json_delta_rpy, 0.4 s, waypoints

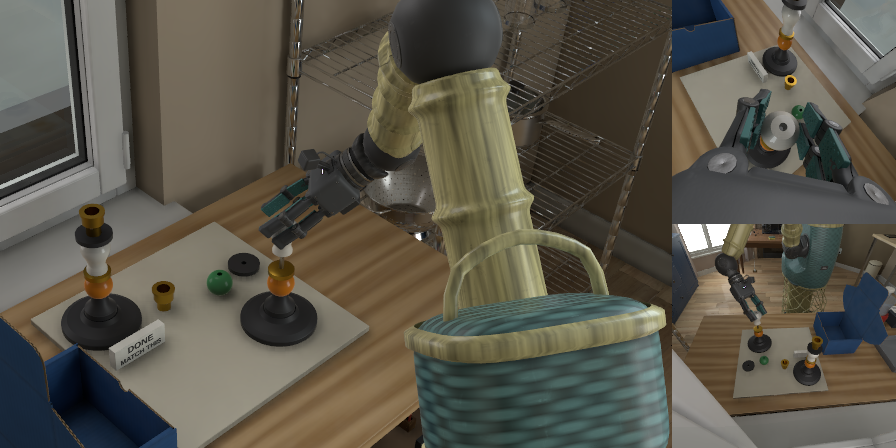R 647 -596 222, 61 36 -70, 51 -86 0, 44. Camera -18 499 1191, 37 -71 -60, -86 -50 7

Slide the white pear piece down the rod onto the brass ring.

{"arm": {"position": {"x": -0.5, "y": 0.1, "z": -34.6}, "rotation": {"roll": -0.1, "pitch": 0.0, "yaw": -0.1}, "grip": 0.31}}
